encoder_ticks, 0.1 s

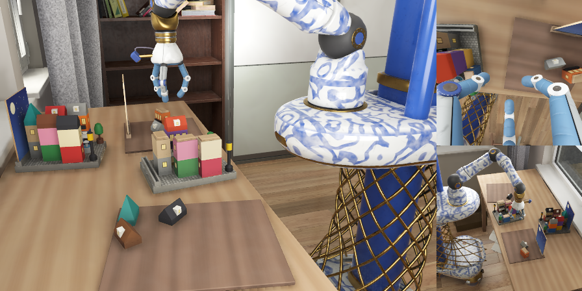R joints -14 60 -75 101 62 73 35, 451 -261 175, 0 1 -100, -40 -92 -1, 57, tips 0 -45 146, 28 16 146, -27 16 147. Torso joints 530. Base. Camera 617 835 447, -26 -89 -37, -96 28 -1
1892,2731,1194,3192,2749,2873,2448,57,0,-45,146,28,16,146,-27,16,147,530,0,0,2048

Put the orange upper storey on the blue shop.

1993,2769,1195,3114,2771,2900,2538,57,0,-45,146,29,16,146,-27,16,147,531,0,0,2048
